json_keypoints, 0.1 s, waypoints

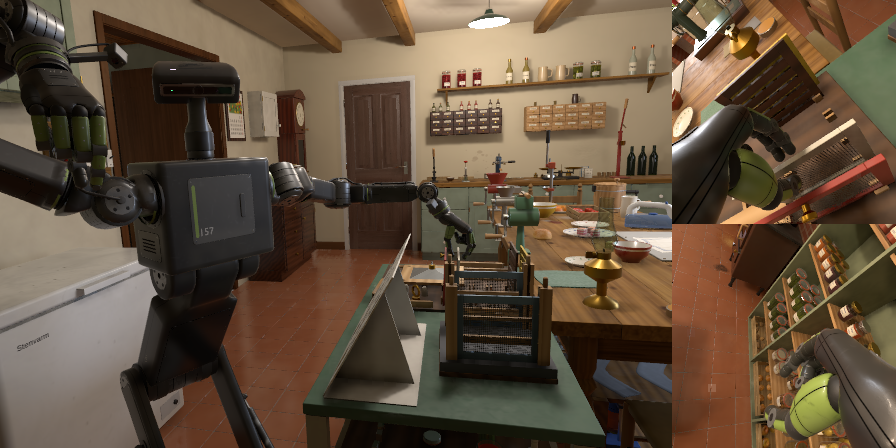R 374 -356 488, 0 0 -100, 100 0 0, 22, tips 15 21 124, 15 72 125, 6 43 74, -10 40 66, -21 39 60. L 279 733 155, -3 -3 -100, -87 -49 4, 22, tips 15 -28 124, 24 -66 126, 7 -65 125, -10 -40 66, -21 -39 59. Base. Camera 990 -547 514, -69 70 -17, 72 69 -4
{"right": {"points": [374.3, -356.4, 607.9, 353.4, -356.4, 487.9, 394.9, -356.4, 487.9], "thumb": [14.6, 21.1, 124.2], "index": [15.2, 72.0, 125.1], "middle": [6.0, 43.5, 74.4], "ring": [-10.0, 40.1, 65.9], "little": [-21.3, 39.3, 59.5]}, "left": {"points": [283.4, 736.5, 275.3, 261.0, 723.0, 156.2, 297.7, 743.8, 154.5], "thumb": [15.1, -28.3, 124.5], "index": [23.7, -65.5, 125.7], "middle": [6.6, -65.5, 125.4], "ring": [-9.8, -40.3, 66.0], "little": [-21.1, -38.8, 59.4]}, "base": [0.0, 0.0, 0.000]}

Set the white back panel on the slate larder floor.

{"right": {"points": [374.2, -357.0, 607.8, 353.3, -356.9, 487.8, 394.8, -356.9, 487.8], "thumb": [14.8, 21.0, 124.2], "index": [15.0, 72.2, 125.1], "middle": [6.0, 43.5, 74.5], "ring": [-10.1, 40.1, 65.9], "little": [-21.0, 39.3, 59.7]}, "left": {"points": [283.1, 736.3, 275.6, 265.8, 725.5, 156.4, 292.9, 741.3, 155.1], "thumb": [15.0, -33.3, 124.4], "index": [23.7, -59.5, 125.7], "middle": [6.6, -60.4, 125.4], "ring": [-9.9, -40.4, 66.2], "little": [-20.8, -38.8, 59.4]}, "base": [0.3, -0.7, 0.000]}
